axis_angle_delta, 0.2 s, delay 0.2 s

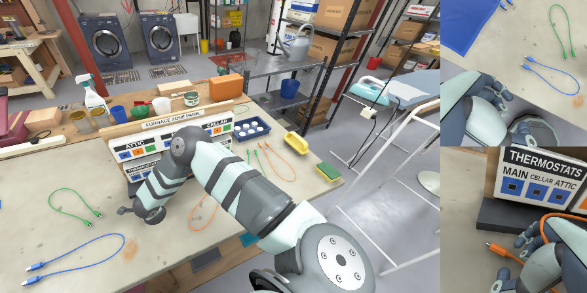R 587 -85 28, 39 38 -84, 71 -70 1, 20, tips 13 17 91, 14 62 92, 5 37 63, -8 33 56. L 461 332 345, -21 -78 -58, -58 -39 72, 22, tips 13 -15 91, 14 -63 91, 5 -37 63, -8 -34 56. Base. Head -43 43. Camera 116 -54 685, 53 -50 -68, -68 -73 0

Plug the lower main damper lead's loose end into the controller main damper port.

right position: 0.1 0.0 -0.1; rotation: -0.54 0.33 0.78 0.1; gripper: 1.5; thumb: 0.1 0.5 -0.2; index: 0.1 -0.4 -0.2; middle: 0.0 0.0 -0.1; ring: 0.0 0.1 -0.1
left position: 0.0 0.0 0.0; gripper: 2.2; thumb: 0.0 0.0 0.0; index: -0.1 0.0 0.0; middle: 0.0 0.0 0.0; ring: 0.0 0.0 0.0
base: 0.0 0.0 0.0
